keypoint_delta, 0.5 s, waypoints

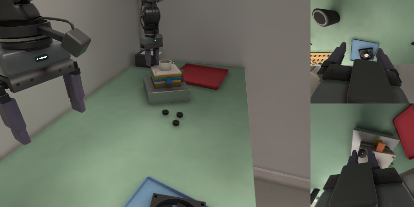R -21 303 933, -1 100 0, 85 0 53, 32. L -178 185 280, 0 100 0, 53 0 85, 94. Base. Camera 453, -1 50 87, 100 2 0

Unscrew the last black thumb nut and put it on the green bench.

R500500500509500506489500494 L500500500 B500500500
